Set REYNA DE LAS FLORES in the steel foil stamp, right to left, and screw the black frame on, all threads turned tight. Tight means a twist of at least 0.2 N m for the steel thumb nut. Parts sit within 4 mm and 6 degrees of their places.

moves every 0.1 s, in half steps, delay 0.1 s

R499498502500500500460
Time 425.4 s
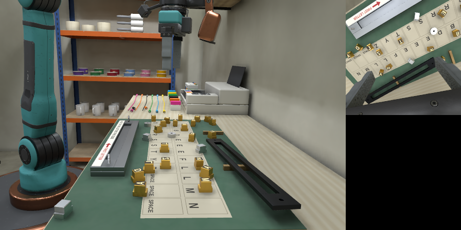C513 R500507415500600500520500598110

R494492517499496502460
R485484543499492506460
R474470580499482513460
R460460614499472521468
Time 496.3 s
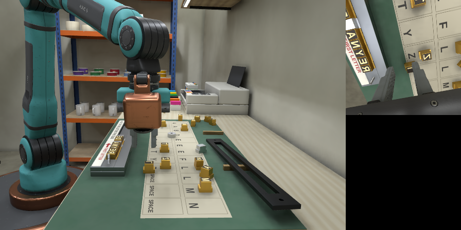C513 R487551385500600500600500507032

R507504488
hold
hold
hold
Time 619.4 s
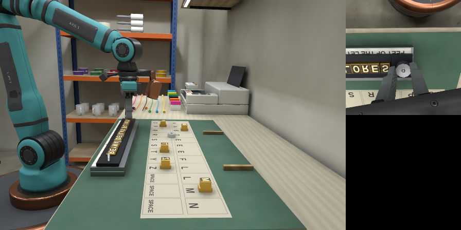C513 R462554472500600500493500600024

R497498501500652500500
R497498501500652500500
R497498501500652500500
R497498501500652500500
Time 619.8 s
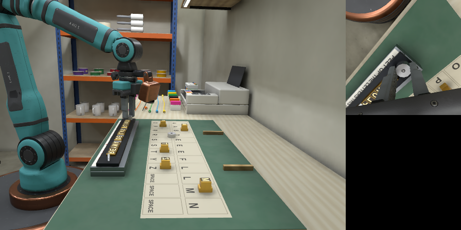C513 R462554472500600500568500573024

R497498501500652500500
R497498501500652500500
R497498501500640500500
R497498501500618500500
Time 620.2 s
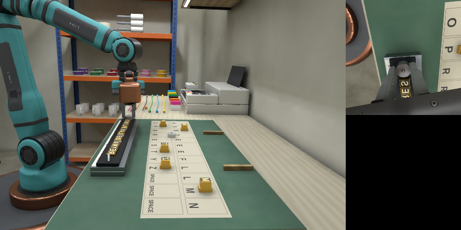C513 R462554472500600500600500510024

R497498501500596500500
R497498501500584500500
R497498501500566500500
R497498501500544500500
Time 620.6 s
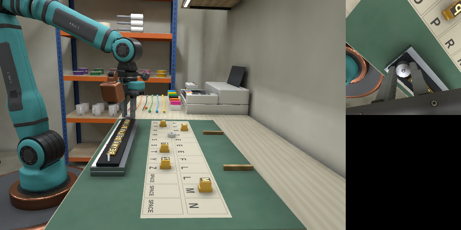C513 R462554472500600500588500452024

hold
hold
hold
hold
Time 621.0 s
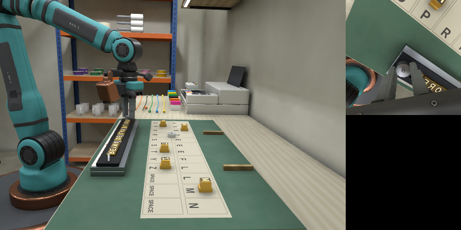C513 R462554472500600500578500437024

hold
R497498501500500500513
hold
hold
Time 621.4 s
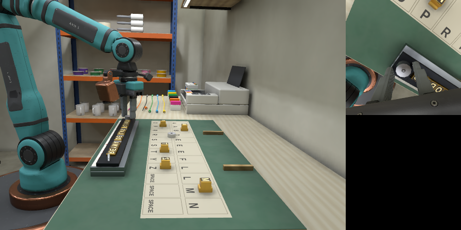C513 R462554472500600500577500437037

hold
R508486495500490500500
R521466485500472500500
R546458472500442500500
R571466454500410500500
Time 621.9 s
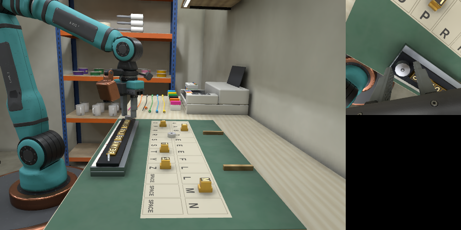C513 R463553472500600500580500440037

R590482443500384500500
R597492438500368500500
R597496438498360499500
R597498438498356499500
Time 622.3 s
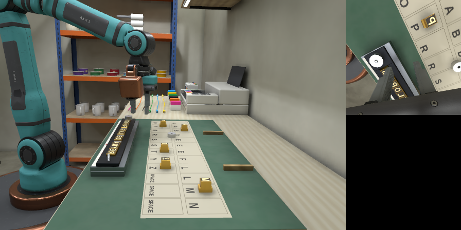C513 R478548463499600500600501500037

R598500436498356499500
R605504433500358500500
R597514438501374498500
R576530450501406498500
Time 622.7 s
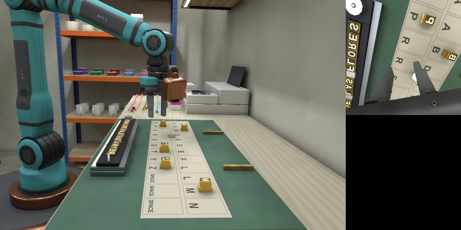C513 R493549452499600500572501570037

R548534469499440497500
R521526485
hold
hold
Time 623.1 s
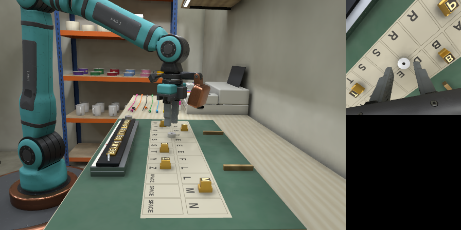C513 R501553447500600500545500589037

R500498500
R500498500500500500500
hold
R499506502
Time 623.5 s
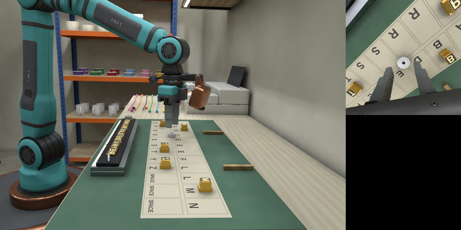C513 R502554447500600500543500590037

R499520502
R499536502
R499542502
R499538502
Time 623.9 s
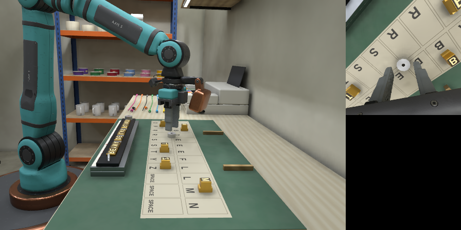C513 R502558447500600500543500590037

hold
hold
hold
hold
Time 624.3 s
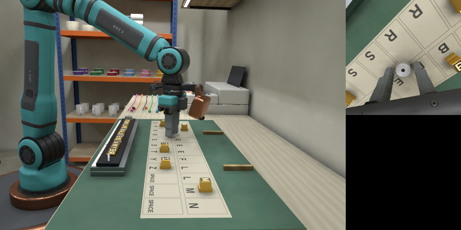C513 R502562447500600500543500590037

R497498501500500500463
hold
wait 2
R500494500
R500472500500496500500
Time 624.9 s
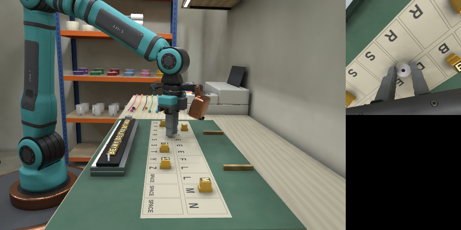C513 R502562447500600500543500590026

R498442496500490500500
R485418474500460500500
R469408443500428500500
R455428413500398500500
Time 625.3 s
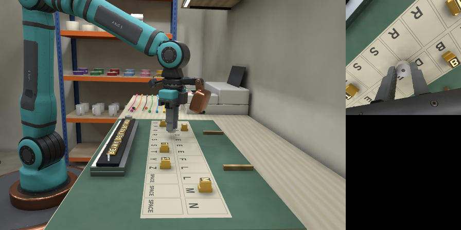C513 R501555446500600500538500592026

R445454395500384500500
R442480389500376500500
R442492389499374502500
R444496390499374502500
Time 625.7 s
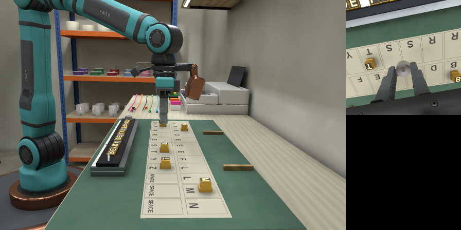C513 R494546432500600500481500598026

R444498392497374501500
R444498392498374499500
R444498392500374500500
R442498389499374502500
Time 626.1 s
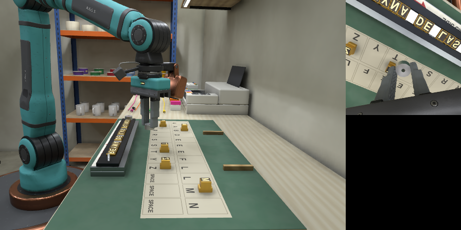C513 R485546415501600500424500564026

R441498386499374502500
R437498381497376501500
R437500378497382501500
R441506386497398501500
